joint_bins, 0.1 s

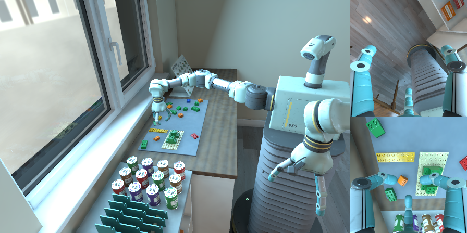R joints 89 119 -90 77 -124 108 31, 77 -763 115, -1 0 -100, 31 95 0, 51, tips 0 -34 135, 29 17 135, -29 17 135. L joints 118 6 -99 72 -100 115 -63, 511 -15 320, 0 0 -100, 0 -100 0, 142, tips 0 82 147, 71 -41 147, -71 -41 147. Torso joints 313. Base. Camera 1050 -119 841, -75 -42 -51, -45 89 -7

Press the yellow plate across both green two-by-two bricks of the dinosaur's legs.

130 128 128 124 126 128 146 93 128 128 128 128 128 128 128 128 128 128 128 128 128 128 128 128 255 128 128 128 128 128 128 128 128 128 128 128 128 128
